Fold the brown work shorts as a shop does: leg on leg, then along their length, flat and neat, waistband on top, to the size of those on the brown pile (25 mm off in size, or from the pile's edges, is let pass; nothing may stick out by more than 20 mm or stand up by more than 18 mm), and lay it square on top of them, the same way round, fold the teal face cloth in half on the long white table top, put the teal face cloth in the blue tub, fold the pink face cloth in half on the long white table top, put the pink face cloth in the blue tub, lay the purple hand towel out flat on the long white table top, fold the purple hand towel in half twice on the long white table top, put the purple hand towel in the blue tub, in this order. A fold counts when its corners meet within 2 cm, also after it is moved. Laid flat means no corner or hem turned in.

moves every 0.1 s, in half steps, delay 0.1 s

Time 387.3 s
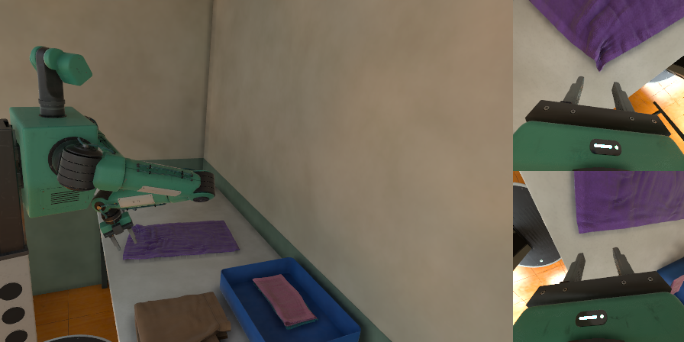C519 R392699567534593516583462540055e461621551 L368699640510599505447509416055e294616692

R500500496
hold
hold
L505500497501506502487
L512500497501512502500
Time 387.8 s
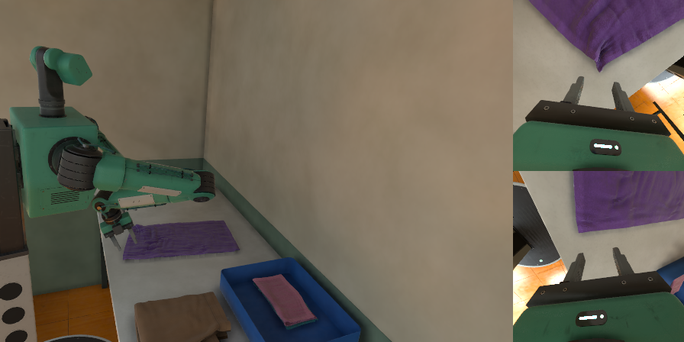C519 R392699567534593516583462540055e461621551 L368699640509599505447509416055e295616692

L520500495499520503500
L524504495500524504500
L527508496500528504500
L525510497500532504500
L522514496500532504500
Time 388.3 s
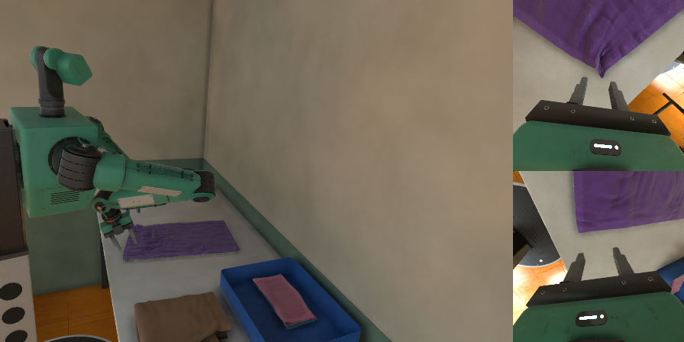C519 R392699567534593516583462540055e461621551 L374701640507600502429506429042e303616692

L521516497500532504500
L518518496500532504500
L514520496500532504500
L509522496500532504500
L505522497500530504500e528498498
